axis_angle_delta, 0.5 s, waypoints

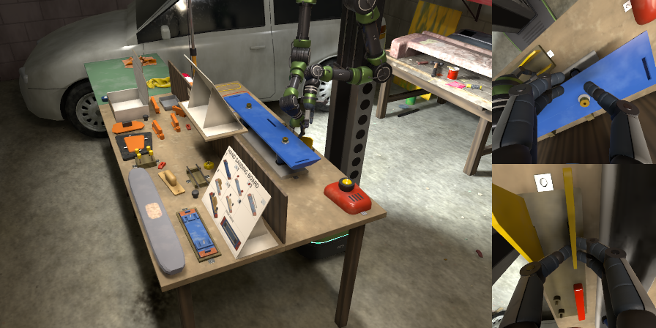R 287 88 27, 9 0 -100, 100 -1 9, 1, tips 0 -10 145, 12 8 146, -12 8 147. L 318 249 216, 0 0 -100, 64 77 0, 29, tips 0 23 145, 12 -22 147, -12 -22 147. Base. Camera 1311 1787 1154, -33 -77 -54, -91 40 -1

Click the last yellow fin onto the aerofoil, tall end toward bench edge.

right position: 0.0 0.1 2.6; gripper: 0.0; thumb: 0.0 3.0 -2.0; index: 0.0 -2.3 -1.3; middle: 0.0 -2.6 -1.5
left position: 0.0 0.0 0.0; gripper: 2.9; thumb: 0.0 -0.1 0.0; index: 0.0 0.1 0.0; middle: 0.0 0.0 0.0
base: 0.0 0.0 0.0
